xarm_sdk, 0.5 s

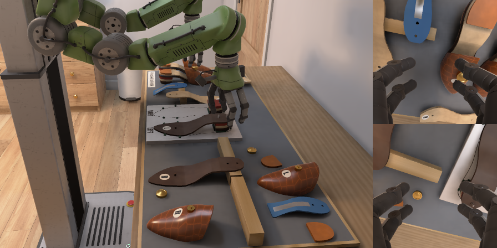R 478 -284 125, 8 3 -100, -37 93 0, 69, tips 19 -43 147, 18 43 147, -18 43 147, -18 -43 146. L 427 189 128, 1 0 -100, -17 99 0, 54, tips 19 35 146, 18 -35 147, -18 -35 146, -18 36 146. Base. Camera 281 -1136 565, 8 87 -48, 100 -9 1
right.set_servo_cartesian([477.8, -284.3, 124.6, 179.9, 5.0, -158.5])
right.set_gripper_position(467)
right.move_thumb(18.8, -42.6, 147.0)
right.move_index(18.4, 42.7, 146.5)
right.move_middle(-18.4, 42.5, 146.6)
right.move_ring(-18.4, -42.7, 146.4)
left.set_servo_cartesian([427.1, 189.0, 127.6, -179.8, 0.6, -170.2])
left.set_gripper_position(363)
left.move_thumb(18.7, 34.9, 146.5)
left.move_index(18.4, -35.0, 146.5)
left.move_middle(-18.4, -35.1, 146.5)
left.move_ring(-18.4, 35.9, 146.4)
base.move(0.0, 0.0, 0.0)

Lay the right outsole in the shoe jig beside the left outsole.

right.set_servo_cartesian([432.4, -398.0, 85.4, 179.9, 10.6, -177.4])
right.set_gripper_position(466)
right.move_thumb(18.8, -42.7, 147.0)
right.move_middle(-18.4, 42.8, 146.6)
right.move_ring(-18.4, -42.6, 146.4)
left.set_servo_cartesian([422.6, 199.8, 125.0, -180.1, 0.1, -169.0])
left.set_gripper_position(346)
left.move_thumb(18.7, 33.7, 147.0)
left.move_index(18.4, -33.7, 147.1)
left.move_middle(-18.4, -33.7, 147.0)
left.move_ring(-18.4, 33.5, 146.9)
base.move(0.0, 0.1, 0.0)
